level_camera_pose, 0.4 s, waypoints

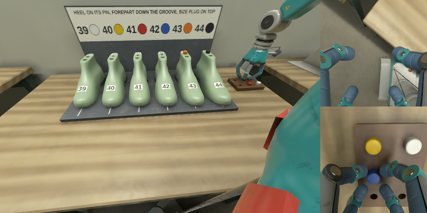R 408 275 507, 0 100 0, -64 0 -77, 26, tips 0 -20 123, 19 0 123, 0 20 123, -20 0 123. L -448 86 -58, -20 95 23, 4 -23 97, 65, tips 0 39 123, 39 0 123, 0 -39 123, -39 0 123. Base. Head -40 43. Camera 309, 0 68 73, 100 0 0
R602569377500600500436500423026t500500500i500500500m500500500r500500500 L388521235480595523504477597065t500500500i500500500m500500500r500500500 B500500500 E500500

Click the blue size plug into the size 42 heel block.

R602570377500600500436500423015t500506500i494500500m500494500r507500500 L388521235480595523504477597064t500499500m500501500 B500500499
